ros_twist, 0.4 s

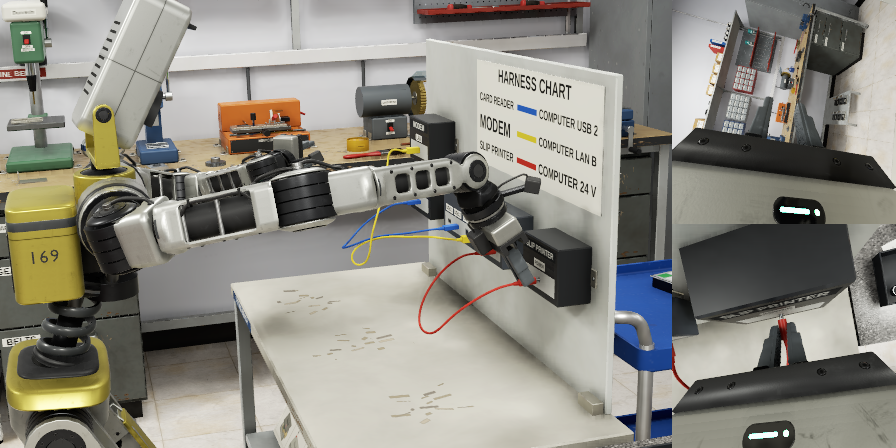R 680 -288 1008, 49 -1 -87, -2 -100 0, 10. L 488 383 1112, 63 77 0, 1 0 -100, 31. Base. Camera -10 -1727 1514, 25 94 -25, 96 -26 -4

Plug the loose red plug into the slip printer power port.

right_twist: {linear: {x: 0.009, y: 0.000, z: 0.000}, angular: {x: 0.00, y: 0.00, z: 0.00}}
right_gripper: {position: 0.000}
left_twist: {linear: {x: 0.000, y: 0.000, z: 0.000}, angular: {x: 0.00, y: 0.00, z: 0.00}}
left_gripper: {position: 0.031}
cmd_vel: {linear: {x: 0.000, y: 0.000}, angular: {z: 0.000}}
